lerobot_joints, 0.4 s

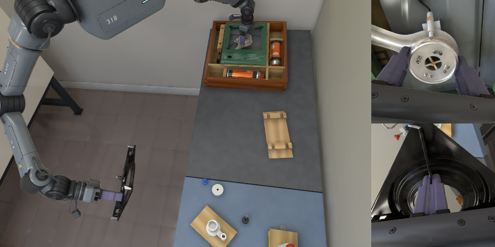R joints -15 50 -1 81 -49 23 -51, 410 -387 291, 54 68 -50, -62 -8 -78, 1. L joints -23 20 72 42 -42 -46 -15, -43 650 77, 0 -1 -100, -39 92 -1, 71. Torso joints 757. Base. Camera 850 -245 1262, -47 20 -86, 58 80 -13
{"right_j1.pos": -15.1, "right_j2.pos": 49.6, "right_j3.pos": -0.6, "right_j4.pos": 80.6, "right_j5.pos": -49.2, "right_j6.pos": 23.4, "right_j7.pos": -50.6, "right_grip.pos": 2, "left_j1.pos": -22.7, "left_j2.pos": 20.1, "left_j3.pos": 72.0, "left_j4.pos": 41.7, "left_j5.pos": -41.8, "left_j6.pos": -45.7, "left_j7.pos": -15.2, "left_grip.pos": 76, "t1.pos": 757.3, "forward.pos": 0.0, "left.pos": 0.0, "turn_left.pos": 0.0}

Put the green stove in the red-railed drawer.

{"right_j1.pos": -15.0, "right_j2.pos": 49.5, "right_j3.pos": -0.6, "right_j4.pos": 80.5, "right_j5.pos": -49.4, "right_j6.pos": 23.6, "right_j7.pos": -50.4, "right_grip.pos": 0, "left_j1.pos": -23.0, "left_j2.pos": 19.7, "left_j3.pos": 72.4, "left_j4.pos": 43.0, "left_j5.pos": -42.7, "left_j6.pos": -46.4, "left_j7.pos": -14.4, "left_grip.pos": 65, "t1.pos": 757.4, "forward.pos": 0.2, "left.pos": -0.1, "turn_left.pos": 0.0}
